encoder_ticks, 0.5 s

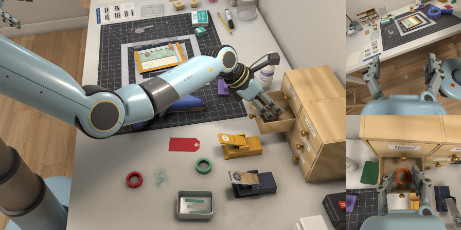R joints 24 28 60 -5 -58 -142, 562 -613 104, 38 -53 -76, -70 -70 14, 43. L joints -8 45 90 -70 56 -98, 440 334 172, 50 -75 -43, -87 -44 -23, 104. Torso joints 543. Camera -40 -808 767, 48 46 -75, 62 -78 -8
2324,2371,2735,1995,1390,432,43,1954,2561,3072,1255,2684,929,104,543

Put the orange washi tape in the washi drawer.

2351,2361,2661,1985,1442,431,53,1954,2561,3072,1254,2684,929,104,543
